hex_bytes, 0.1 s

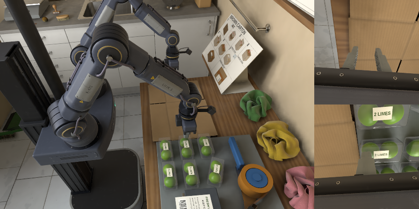R 88 717 533, 0 100 0, 9 0 -100, 0. L 56 734 933, 1 98 -19, 8 -19 -98, 36. Base. Camera 1657, -3 71 71, 100 5 0

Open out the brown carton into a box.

8097D7839800800800FEE8037DC87E800800800AB5800800800
